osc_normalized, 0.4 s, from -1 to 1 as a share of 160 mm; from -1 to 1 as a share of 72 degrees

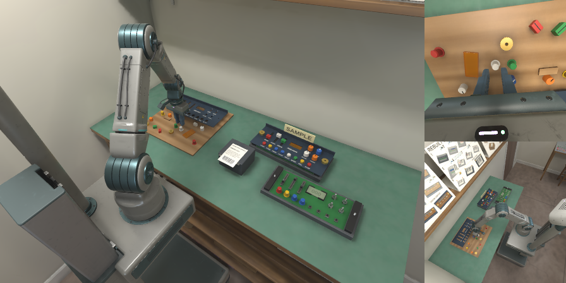R 500 242 61, -1 0 -100, 1 100 0, 23. Base. Camera -137 -483 820, 56 46 -69, 59 -81 -6

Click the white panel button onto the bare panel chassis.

[-0.004, 0.004, -0.214, 0.000, 0.000, 0.000, 0.59, 0.000, 0.000, 0.000]
